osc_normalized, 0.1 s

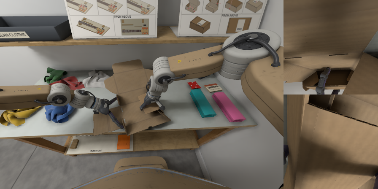R 437 -62 819, 23 9 -97, -53 84 -5, 95, tips 0 -72 142, 0 40 144. L 409 99 806, 11 -70 -70, 99 16 0, 126, tips 0 101 126, 0 -102 129. Base. Head -3 49. Camera 103 -3 1307, 66 -3 -75, -5 -100 0

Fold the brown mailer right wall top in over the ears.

[0.006, -0.012, 0.005, 0.000, 0.000, 0.000, -0.47, 0.000, -0.063, -0.013, 0.000, 0.019, 0.006, 0.000, 0.000, 0.000, 0.000, 0.000, 0.000, -1.00, 0.000, 0.000, 0.000, 0.000, 0.000, 0.000, 0.000, 0.000, 0.000, 0.000, 0.000]
